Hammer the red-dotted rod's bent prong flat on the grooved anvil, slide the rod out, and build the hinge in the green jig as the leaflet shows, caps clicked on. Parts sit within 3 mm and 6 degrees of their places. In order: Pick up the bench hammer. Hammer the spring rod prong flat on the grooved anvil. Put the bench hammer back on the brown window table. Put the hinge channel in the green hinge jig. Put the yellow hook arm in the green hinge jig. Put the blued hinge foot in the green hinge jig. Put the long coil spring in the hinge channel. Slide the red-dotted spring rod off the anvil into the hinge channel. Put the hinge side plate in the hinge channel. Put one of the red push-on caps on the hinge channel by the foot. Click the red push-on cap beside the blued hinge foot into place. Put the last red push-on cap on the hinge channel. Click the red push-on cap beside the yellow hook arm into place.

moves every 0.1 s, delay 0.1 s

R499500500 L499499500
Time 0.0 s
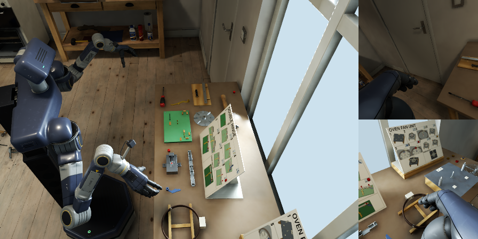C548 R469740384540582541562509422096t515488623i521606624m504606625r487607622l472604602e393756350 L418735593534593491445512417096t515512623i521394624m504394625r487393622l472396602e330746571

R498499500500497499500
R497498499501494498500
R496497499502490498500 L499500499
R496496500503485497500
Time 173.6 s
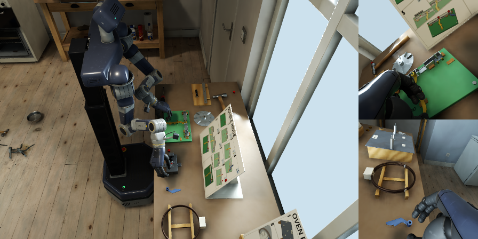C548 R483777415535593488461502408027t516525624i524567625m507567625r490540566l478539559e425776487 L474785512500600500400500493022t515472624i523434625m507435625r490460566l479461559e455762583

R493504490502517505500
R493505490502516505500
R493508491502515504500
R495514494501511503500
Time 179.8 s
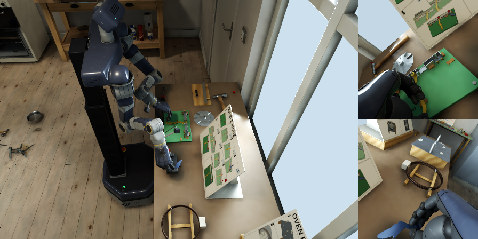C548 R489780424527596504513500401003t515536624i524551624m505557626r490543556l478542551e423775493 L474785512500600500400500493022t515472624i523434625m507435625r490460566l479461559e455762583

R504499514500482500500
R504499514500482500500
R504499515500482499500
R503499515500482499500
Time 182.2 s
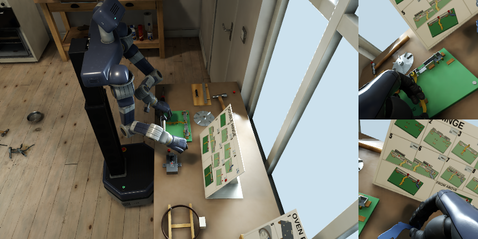C548 R499780455501596527600501493003t515536624i524551624m506557626r490543556l478542551e427776484 L474785512500600500400500493022t515472624i523434625m507435625r490460566l479461559e455762583

R504499515501482499500t499515495i499499500m499486493
R503499515501482500500
R504499516500481500500
R505499515500482500500
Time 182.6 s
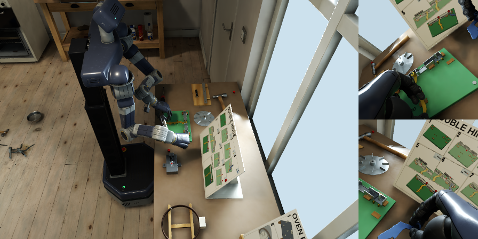C548 R501780462494596527598500522004t515536624i524552625m506557626r490543556l478542551e429775478 L474785512500600500400500493022t515472624i523434625m507435625r490460566l479461559e455762583

R505499516500482500500
R504499515500482500500
R504499515500482500500
R504499516500482499500
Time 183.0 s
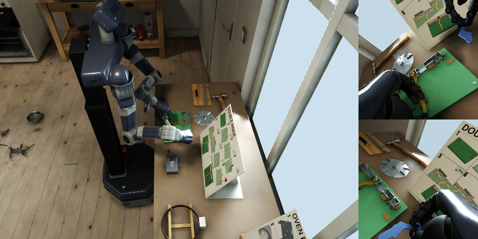C548 R503780468486596524588501548004t515536624i523552625m506557626r490543556l478542551e432774471 L474785512500600500400500493022t515472624i523434625m507435625r490460566l479461559e455762583

R504499516500482500500
R504499516500482500500
R504499516500482500500
R504499516500482500500
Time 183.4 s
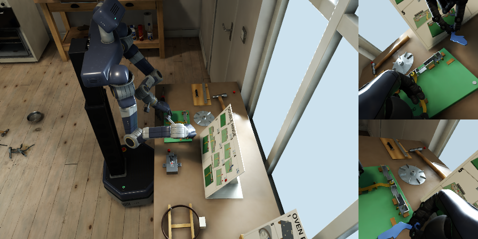C548 R505780475480596519571501571004t515536624i523552625m506557626r490543556l478542551e437772464 L474785512500600500400500493022t515472624i523434625m507435625r490460566l479461559e455762583

R504499516501482500500
R504499516501482499500e513491483
R504499516500482499500e512488477
R504499515500482500500e514485475
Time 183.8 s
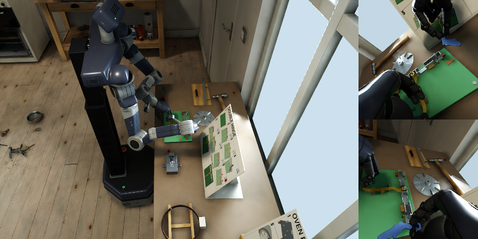C548 R507780482476596513548500588004t515536624i523552625m506557626r490543556l478542551e443769458 L474785512500600500400500493022t515472624i523434625m507435625r490460566l479461559e455762583

R504499516500482500500e516483476
R504499516500482500500e518481476
R503499516500482500500e520480478
R503504515501483499500e519481483
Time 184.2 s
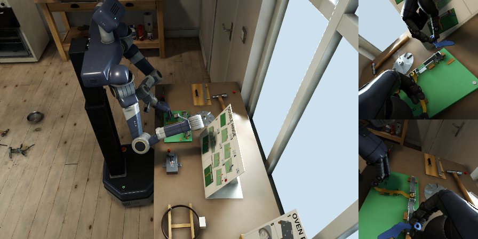C548 R509780489473596504518501598004t515536624i523552625m506557626r490543556l478542551e453760445 L474785512500600500400500493022t515472624i523434625m507435625r490460566l479461559e455762583

R503511513501486499500e515487491
R501517509500490500500e510495499
R500520505500495500500t498515495m500485492
R499516502500498499500
